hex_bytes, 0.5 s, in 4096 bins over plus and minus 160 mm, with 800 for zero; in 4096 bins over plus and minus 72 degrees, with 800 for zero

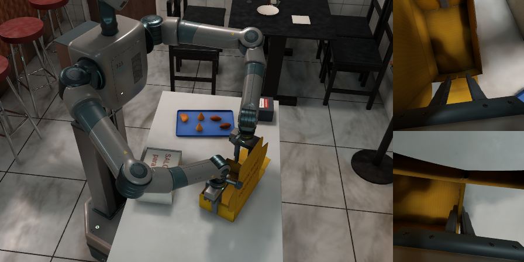R 87 1341 990, 0 100 0, -52 0 -85, 9. L 208 1287 1199, -1 100 0, -84 0 54, 46. Base. Camera 1371, 0 67 74, 100 0 0

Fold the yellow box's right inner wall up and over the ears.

8077FF83B809809802D487FD7FC804800800800A2A800800800
